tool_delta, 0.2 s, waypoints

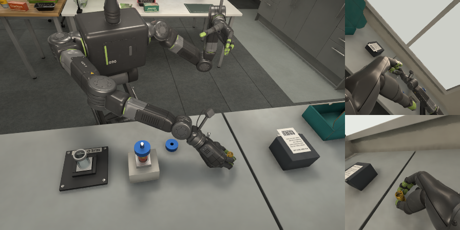R 260 634 405, 72 63 29, 37 0 -93, 20, tips 15 29 124, 24 63 126, 6 64 125, -10 40 66, -21 39 60. L 193 355 751, -61 16 -78, -79 -8 60, 96, tips 15 12 123, 21 -106 124, 4 -106 125, -13 -107 122, -28 -104 102. Camera 668, 5 72 69, 100 -7 0

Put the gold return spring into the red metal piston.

R523500481500499500484t500507499i499498499m500497499r500500495l501501496 L500500500500500500500
